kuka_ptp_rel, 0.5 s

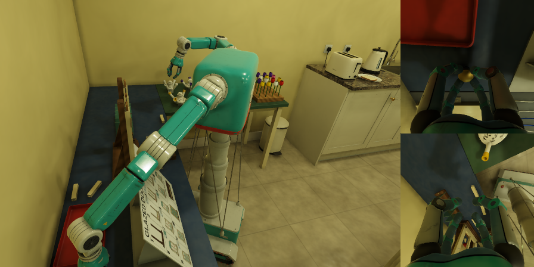R joints 52 81 -43 128 83 -78 -82, 412 -302 1040, 29 15 -95, -76 64 -13, 30, tips 0 -22 123, 22 0 123, 0 22 123, -21 0 123. L joints 22 78 -80 26 144 -58 14, 196 816 789, 0 0 -100, -20 -98 0, 21, tips 0 16 123, 19 0 123, 0 -19 123, -16 0 123. Torso joints 495. Base. Camera -163 1100 1585, 21 -81 -55, -95 -29 7

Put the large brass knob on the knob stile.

R: GRIP(30.4)
L: PTP_REL {A1 0.36, A2 9.18, A3 0.28, A4 12.82, A5 -2.00, A6 1.94, A7 4.47}
L: GRIP(6.2)
